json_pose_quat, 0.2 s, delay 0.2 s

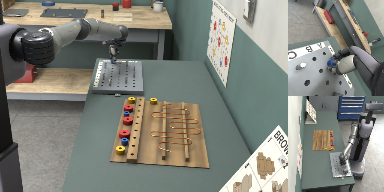R 695 -162 38, 0 0 -100, 78 63 0, 17, tips 13 21 105, 20 51 106, 5 50 106, -9 36 47. Base. Camera -938 -889 689, 86 29 -43, 34 -94 4
{"arm": {"position": [0.695, -0.162, 0.038], "rotation": [0.001, 0.431, 0.903, -0.001], "gripper": 0.017, "thumb": [0.013, 0.021, 0.105], "index": [0.020, 0.051, 0.106], "middle": [0.005, 0.050, 0.106], "ring": [-0.009, 0.036, 0.047]}, "base": [0.000, 0.000, 0.000]}

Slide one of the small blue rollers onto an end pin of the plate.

{"arm": {"position": [0.694, -0.162, 0.049], "gripper": 0.037, "thumb": [0.013, 0.013, 0.105], "index": [0.020, 0.065, 0.105], "middle": [0.005, 0.064, 0.106], "ring": [-0.009, 0.034, 0.052]}}
